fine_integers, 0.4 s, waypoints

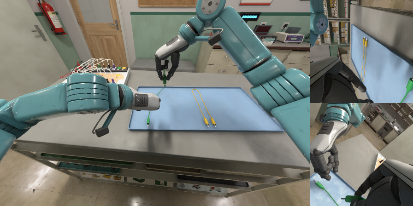R 561 -37 193, 0 2 -100, 2 100 2, 1, tips 15 35 124, 16 56 126, 6 45 63. L 488 23 118, 72 0 -70, 0 100 0, 9, tips 15 -30 125, 15 -64 125, 7 -43 74. Base. Head 0 43. Camera 201 0 391, 73 0 -68, 0 -100 0
56057,-3717,19283,-351,-31396,-382,81,1524,3490,12366,1649,5638,12575,633,4504,6347,48799,2319,11826,-13,23402,-11,880,1536,-2973,12460,1509,-6373,12539,670,-4334,7388,0,0,0,7,7512

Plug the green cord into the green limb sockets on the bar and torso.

55869,-9922,19245,-336,-31372,-365,0,1694,4929,11858,1879,4020,11881,632,4502,6330,48913,2346,9217,-156,27991,-56,781,1540,-2984,12460,1509,-6273,12539,666,-4304,7341,8,16,1,30,7495
